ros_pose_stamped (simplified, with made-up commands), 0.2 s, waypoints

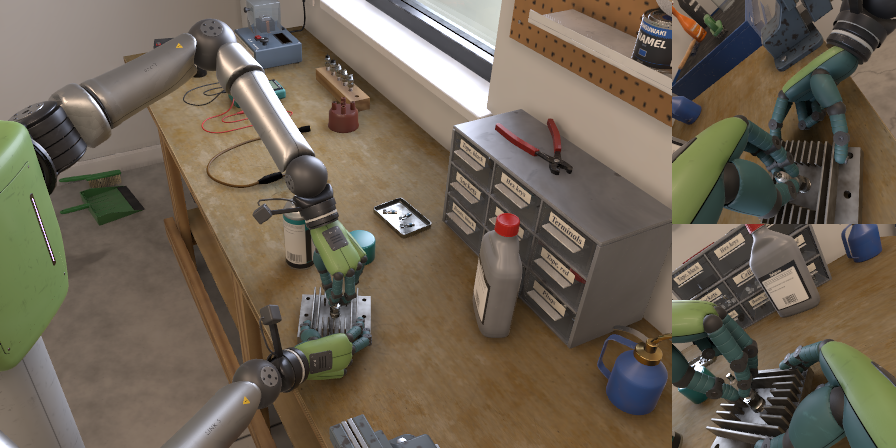R 539 170 35, -10 91 -40, 99 12 1, 79, tips 15 1 125, 24 95 126, 6 95 126, -10 43 56, -22 42 51. L 534 213 66, 0 0 -100, -69 72 0, 1, tips 16 -37 124, 23 -52 124, 6 -54 125, -10 -43 56, -22 -41 51. Camera 682 -644 887, -13 79 -60, 99 16 -1
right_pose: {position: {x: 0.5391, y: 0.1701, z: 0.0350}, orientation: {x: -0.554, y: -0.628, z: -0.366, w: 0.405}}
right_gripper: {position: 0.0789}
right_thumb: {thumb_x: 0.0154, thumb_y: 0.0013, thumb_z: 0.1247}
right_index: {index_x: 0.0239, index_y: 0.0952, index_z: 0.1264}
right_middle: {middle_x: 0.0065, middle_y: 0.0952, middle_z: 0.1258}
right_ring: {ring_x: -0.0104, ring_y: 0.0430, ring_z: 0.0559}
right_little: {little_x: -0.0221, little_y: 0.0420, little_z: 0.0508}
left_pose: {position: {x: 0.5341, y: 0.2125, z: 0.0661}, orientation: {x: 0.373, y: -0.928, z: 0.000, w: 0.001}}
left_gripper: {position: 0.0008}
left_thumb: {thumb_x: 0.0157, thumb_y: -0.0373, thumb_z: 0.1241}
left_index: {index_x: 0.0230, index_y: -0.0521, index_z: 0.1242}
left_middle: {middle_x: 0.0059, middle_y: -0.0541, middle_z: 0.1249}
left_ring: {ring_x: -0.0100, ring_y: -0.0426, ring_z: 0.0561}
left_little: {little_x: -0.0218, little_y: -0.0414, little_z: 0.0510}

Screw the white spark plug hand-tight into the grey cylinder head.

right_pose: {position: {x: 0.5388, y: 0.1705, z: 0.0342}, orientation: {x: -0.555, y: -0.627, z: -0.364, w: 0.407}}
right_gripper: {position: 0.0639}
right_thumb: {thumb_x: 0.0160, thumb_y: 0.0127, thumb_z: 0.1253}
right_index: {index_x: 0.0241, index_y: 0.0896, index_z: 0.1272}
right_middle: {middle_x: 0.0045, middle_y: 0.0897, middle_z: 0.1260}
right_ring: {ring_x: -0.0108, ring_y: 0.0425, ring_z: 0.0556}
right_little: {little_x: -0.0217, little_y: 0.0420, little_z: 0.0507}
left_pose: {position: {x: 0.5352, y: 0.2133, z: 0.0672}, orientation: {x: 0.256, y: -0.967, z: 0.000, w: 0.002}}
left_gripper: {position: 0.0003}
left_thumb: {thumb_x: 0.0137, thumb_y: -0.0483, thumb_z: 0.1201}
left_index: {index_x: 0.0221, index_y: -0.0487, index_z: 0.1232}
left_middle: {middle_x: 0.0060, middle_y: -0.0490, middle_z: 0.1227}
left_ring: {ring_x: -0.0105, ring_y: -0.0422, ring_z: 0.0566}
left_little: {little_x: -0.0214, little_y: -0.0414, little_z: 0.0509}
